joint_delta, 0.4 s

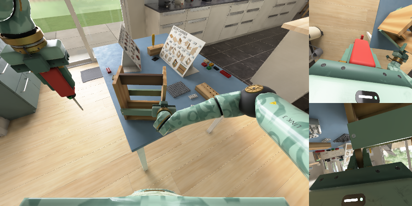R joints 79 14 -118 97 35 -97 -32, 542 -48 133, 88 -3 -47, 4 100 1, 15. L joints 132 59 -112 116 144 -113 112, 410 290 389, 5 5 -100, 37 -93 -3, 42. Torso joints 379. Base. Head 0 50. Camera 130 0 631, 64 0 -77, 0 -100 0

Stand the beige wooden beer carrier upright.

R505501499499508519486517 L501499500499502499501490 B500500500
